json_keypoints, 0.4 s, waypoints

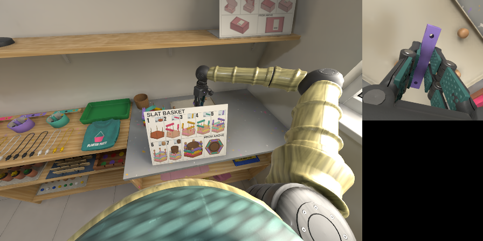R 710 -376 104, 0 0 -100, -33 94 0, 17. Base. Head -20 47. Camera 125 -28 656, 64 -23 -73, -34 -94 0
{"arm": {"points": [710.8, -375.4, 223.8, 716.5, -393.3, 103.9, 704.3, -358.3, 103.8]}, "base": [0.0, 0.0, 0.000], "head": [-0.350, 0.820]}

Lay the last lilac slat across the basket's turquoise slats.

{"arm": {"points": [768.7, -237.6, 259.6, 774.5, -246.3, 139.6, 763.2, -229.4, 139.6]}}
